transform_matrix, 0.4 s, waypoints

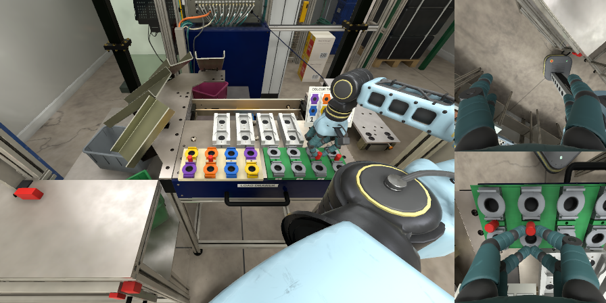R 224 -549 53, 0 0 -100, 67 75 0, 10, tips 19 -12 131, 19 14 131, -19 6 128, -19 -6 128. L 327 464 448, 0 0 -100, 0 -100 0, 112, tips 19 66 131, 19 -66 131, -19 -66 131, -19 66 131. Base. Head -42 48. Camera 109 -53 505, 50 -45 -74, -67 -74 0
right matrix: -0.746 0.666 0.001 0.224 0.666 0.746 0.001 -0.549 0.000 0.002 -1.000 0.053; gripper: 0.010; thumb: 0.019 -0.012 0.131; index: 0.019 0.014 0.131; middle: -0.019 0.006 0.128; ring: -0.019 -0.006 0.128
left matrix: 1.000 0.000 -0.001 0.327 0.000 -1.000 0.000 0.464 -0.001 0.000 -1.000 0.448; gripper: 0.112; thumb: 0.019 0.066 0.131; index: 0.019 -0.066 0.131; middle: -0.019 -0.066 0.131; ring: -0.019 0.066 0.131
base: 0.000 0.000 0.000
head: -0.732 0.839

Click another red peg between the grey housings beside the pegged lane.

right matrix: -0.746 0.666 0.002 0.224 0.666 0.746 0.000 -0.549 -0.002 0.002 -1.000 0.049; gripper: 0.000; thumb: 0.019 -0.005 0.128; index: 0.019 0.002 0.126; middle: -0.019 0.001 0.126; ring: -0.019 -0.001 0.126
head: -0.730 0.838
